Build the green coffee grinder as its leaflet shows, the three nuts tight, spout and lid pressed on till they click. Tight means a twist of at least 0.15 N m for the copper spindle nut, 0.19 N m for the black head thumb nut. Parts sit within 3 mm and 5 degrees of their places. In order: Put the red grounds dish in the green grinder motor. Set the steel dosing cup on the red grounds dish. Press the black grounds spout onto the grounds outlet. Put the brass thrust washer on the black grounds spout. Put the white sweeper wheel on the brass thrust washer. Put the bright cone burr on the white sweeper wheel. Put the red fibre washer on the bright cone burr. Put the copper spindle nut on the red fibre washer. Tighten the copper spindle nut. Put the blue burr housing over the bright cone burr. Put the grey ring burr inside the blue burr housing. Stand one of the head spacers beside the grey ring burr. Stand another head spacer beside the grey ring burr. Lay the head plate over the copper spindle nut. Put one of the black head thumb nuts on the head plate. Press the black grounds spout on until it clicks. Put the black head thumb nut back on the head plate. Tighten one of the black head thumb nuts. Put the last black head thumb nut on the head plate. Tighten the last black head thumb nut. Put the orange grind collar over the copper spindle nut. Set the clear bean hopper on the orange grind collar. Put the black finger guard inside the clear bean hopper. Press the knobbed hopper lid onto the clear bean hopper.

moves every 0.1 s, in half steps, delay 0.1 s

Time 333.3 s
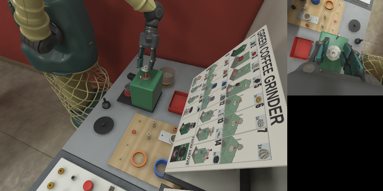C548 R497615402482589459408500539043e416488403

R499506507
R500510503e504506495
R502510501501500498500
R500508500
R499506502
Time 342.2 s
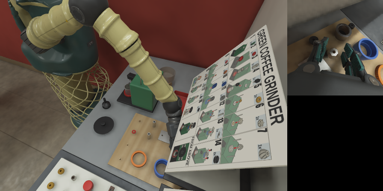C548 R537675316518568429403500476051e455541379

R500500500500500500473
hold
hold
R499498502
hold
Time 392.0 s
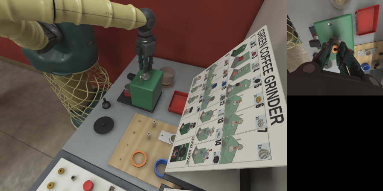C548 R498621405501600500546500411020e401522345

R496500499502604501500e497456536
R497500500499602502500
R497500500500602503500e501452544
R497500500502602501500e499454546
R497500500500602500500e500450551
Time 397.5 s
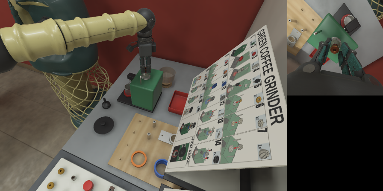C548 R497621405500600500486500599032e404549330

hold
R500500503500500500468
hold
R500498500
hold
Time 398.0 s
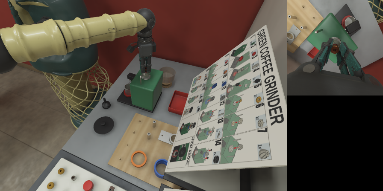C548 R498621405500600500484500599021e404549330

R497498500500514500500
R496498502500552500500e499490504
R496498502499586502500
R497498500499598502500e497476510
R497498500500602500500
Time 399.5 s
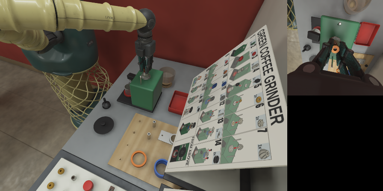C548 R498621405501600501576500434020e402527341

R496498499499604502500e497460529
R496498499500604503500
R496498499500602503500e498456534
R497498500500602503500
R497498500500602503500e499452543
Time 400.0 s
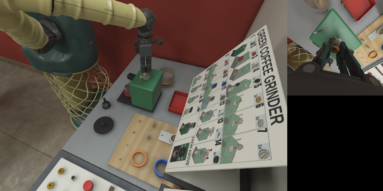C548 R498621405501600500490500401020e401516350

R496498502499602502500
R497498500500602500500e498450550
R497498500502602501500
R497498500502602501500e501450560
R497498500500602500500e502450565
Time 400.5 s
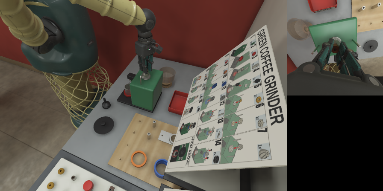C548 R498621405500600500413501451020e402502365

R497498500499602502500
R497498500500602500500e506452576
R497498500500602500500
R497498500502602501500e509458584
R499498502499602502500e512462587
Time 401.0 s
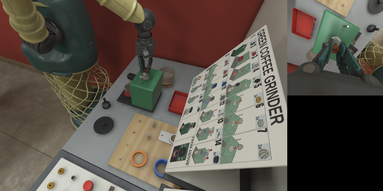C548 R498621405501600501410500543020e404490385

R499496502499590502500
R499496502500550500500
R497496500499516502500
hold
hold
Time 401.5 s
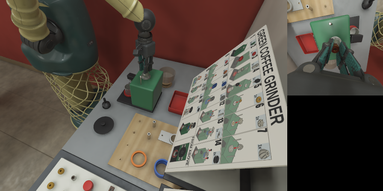C548 R497622405500600500435500576020e406486396

R499496502500500500514
R499496502500500500512
hold
hold
R500502500500488500500
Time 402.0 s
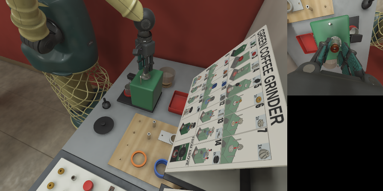C548 R497621405501600500435500576032e405486396

R500502500500450500500e495518452
R500500500499414502500
R500500497499402502500e489538412
R500500500500400500500
R499500502500400500500e489546417
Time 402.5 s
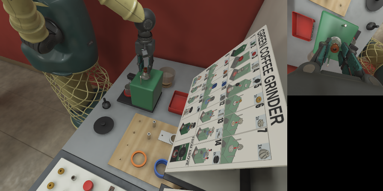C548 R497621405500600500401500512032e403494378

R499500502500402500500
R500500500500402500500e495550427
R500500500500400500500
R500500500500400500500e497554436
R499500502500400500500
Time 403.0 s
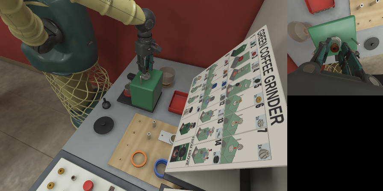C548 R497621405500600500432500426032e401507359

R499502502500400500500e500550449
R499500502499400502500e502550453
R500500500500400500500
R500500500500400500500e502546463
R499500502500400500500
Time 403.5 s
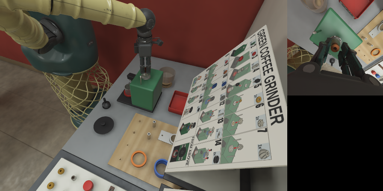C548 R497621405500600500521500402032e401520346

R500502503500400500500e503544467
R502500501500400500500
R500500500500400500500e504540473
R499500502500400500500
R500502500498400499500e503538477
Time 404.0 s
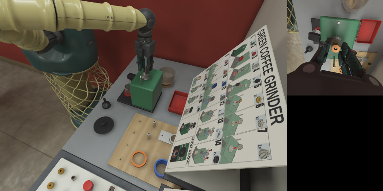C548 R497621405500600500592500460032e402531339

R499500502498400499500
R499500502500400500500e502534481
R500500503500400500500
R500502500500400500500e505534484
R500500500500400500500
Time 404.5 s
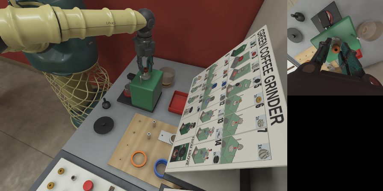C548 R497621405500600500585500552032e403540334

R500500500500400500500e504532485
R499500502500400500500
R500500500500400500500e504530488
R499500502500400500500
R500500500500412500500
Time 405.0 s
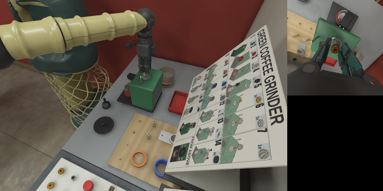C548 R497621405500600500507500600032e404548331

R500500500500450500500e502514494
hold
R500500503500498500500
R500500503500500500468
hold
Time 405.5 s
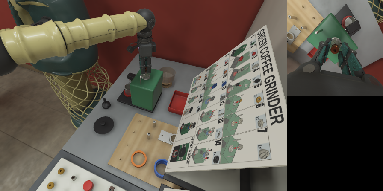C548 R497621405500600500485500599031e404550330

hold
hold
R500500500500512500500
R500500500500550500500
R500500500500586500500e497480507
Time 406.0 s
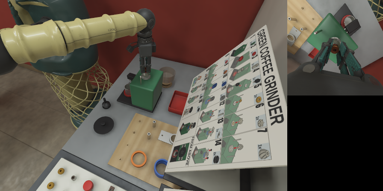C548 R497621406500600500501500600022e404548330

R500500500500600500500
R500500497500600500500e496476512
R500500497500602500500
R500500497500602500500e496474512
R498500496499602502500
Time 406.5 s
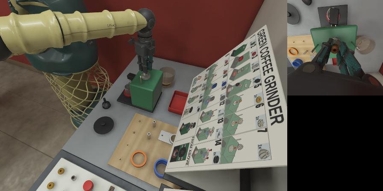C548 R497621406500600500582499557022e403541334

R498500496499600502500e496470515
R497500495499602502500
R497500495499602502500e495466516
R495500496499602502500
R494500495499602502500e494464521
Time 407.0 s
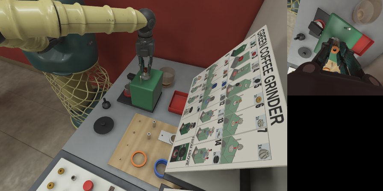C548 R498621406501600501594499467022e402532338

R493500497499602502500e495466522
R493500497500600503500e496462525
R493500497500600503500e497458529
R491500498500602503500e498456532
R493500499499602504500e500454536
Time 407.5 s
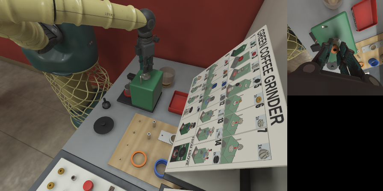C548 R498621405502600500527500404022e401522345

R492500501500602503500
R492500501500602503500e497454542
R497498500500600503500
R497498500500600503500e503450551
R497498500499602502500
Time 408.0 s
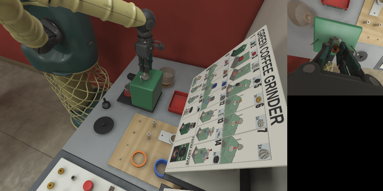C548 R498621405501600500437501422020e401509357

R497498500499602502500e504450559
R497498500500600503500
R497498500502600501500e505450568
R497498500500602500500e507450575
R497498500499602502500
